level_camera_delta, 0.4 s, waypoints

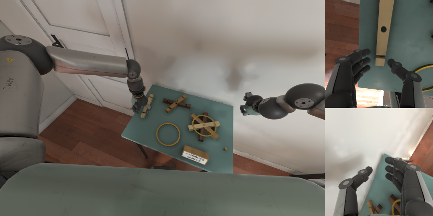R 460 475 357, 33 71 62, 16 61 -78, 30, tips 0 -25 145, 23 23 146, 0 23 147, -23 23 147. L -129 585 387, -1 100 0, 97 1 -26, 40, tips 0 30 145, 23 -28 147, 0 -28 147, -23 -28 147. Base. Camera 636, 0 82 57, 100 0 0

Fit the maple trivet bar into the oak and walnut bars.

R500500500500500500501t500500500i500500500m500500500r500499500 L502530500500501500488t500493500i500508500m500508500r500508500 B500500500
